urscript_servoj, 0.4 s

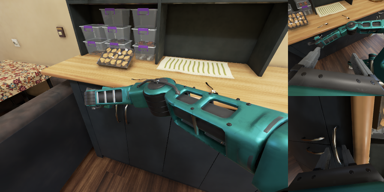R joints 78 0 -106 39 -146 75 14, 698 -170 842, 60 -60 -53, 38 -37 85, 36. L joints 85 49 -39 115 -69 82 -10, 383 95 1194, 22 -75 -63, -97 -17 -14, 94. Torso joints 151. Camera 119 -40 1244, 74 -37 -57, -45 -89 0
servoj([1.3594, 0.0014, -1.8535, 0.6753, -2.5415, 1.3098, 0.2391]) # right
rq_move(157) # right
servoj([1.4914, 0.8543, -0.6866, 2.0152, -1.1999, 1.4316, -0.1790]) # left
rq_move(0) # left
set_torso([0.151])

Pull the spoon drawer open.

servoj([1.3669, -0.0213, -1.9229, 0.6137, -2.4787, 1.2545, 0.2389]) # right
servoj([1.4933, 0.8532, -0.6862, 2.0129, -1.1987, 1.4330, -0.1791]) # left
